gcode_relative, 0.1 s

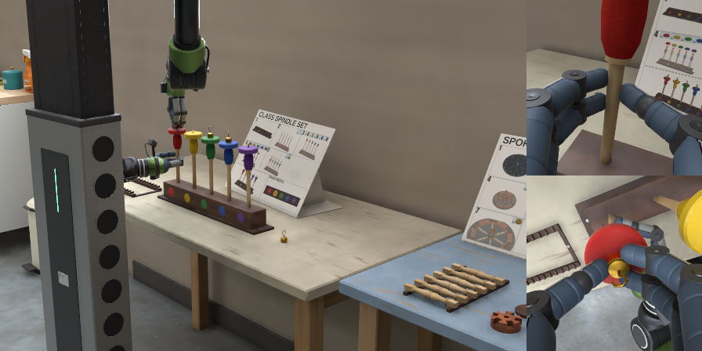R 419 242 262, -2 -3 -100, -35 -94 4, 7, tips 0 -12 144, 12 14 146, -12 11 146. L 413 238 145, 98 22 0, 22 -98 0, 7, tips 0 12 144, 12 -12 146, -12 -12 147. Base. Camera -1139 -1610 740, 70 66 -26, 68 -73 0

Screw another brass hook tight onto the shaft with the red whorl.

T1 G91 G1 X0.0 Y0.0 Z0.0 A0.2 B0.0 C7.8 S10.2
T1 M100 (thumb) 0.0 -1.3 0.1
T1 M100 (index) 0.0 1.2 0.0
T1 M100 (middle) 0.0 1.4 0.1
T2 G91 G1 X0.2 Y0.2 Z0.8 A0.0 B0.1 C-2.0 S0.0
